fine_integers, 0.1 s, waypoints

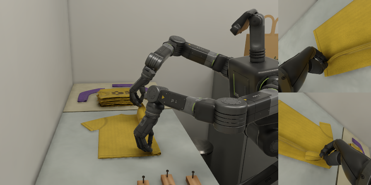R 554 -133 105, -20 0 -98, 97 -14 -20, 0, tips 13 53 119, 26 48 123, 4 61 126, -12 51 122, -28 53 109. L 554 154 28, -34 0 -94, -92 -23 33, 0, tips 16 -45 122, 21 -59 126, 4 -55 125, -12 -50 122, -28 -52 109. Base. Camera 716 1143 587, -11 -94 -31, -99 12 1
55398,-13309,10540,-22678,-19613,2328,0,1310,5252,11919,2644,4816,12266,359,6098,12635,-1222,5059,12176,-2773,5293,10931,55354,15402,2782,22701,-18033,-3960,0,1616,-4540,12189,2070,-5877,12622,406,-5450,12467,-1207,-5007,12152,-2779,-5219,10919,0,0,0

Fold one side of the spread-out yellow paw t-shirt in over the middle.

53272,-13330,11693,-22301,-20205,1986,0,2061,7753,10252,1939,3700,11654,451,4533,11921,-1222,5241,12173,-2757,5385,10933,55431,15409,2789,22759,-18094,-3857,0,2092,-7810,10166,1962,-3259,11416,481,-4388,11942,-1209,-5092,12154,-2767,-5309,10920,-12,23,4
